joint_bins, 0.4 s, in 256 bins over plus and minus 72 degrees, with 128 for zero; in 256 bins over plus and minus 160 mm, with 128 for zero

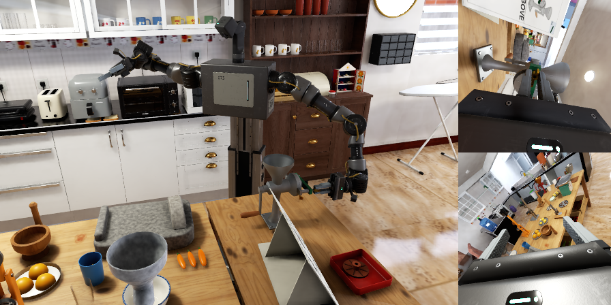R joints 72 112 -35 144 -58 -26 -17, 407 -541 613, 95 -24 -21, -31 -86 -41, 110. L joints 16 67 -80 65 66 60 2, 417 474 180, 57 -82 0, 0 0 100, 14. Torso joints 868. Base. Camera 1742 550 926, -86 -31 -41, -33 94 -1

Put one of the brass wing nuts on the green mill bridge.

128 128 128 128 128 128 128 255 130 128 126 129 126 127 126 1 128 128 128 128
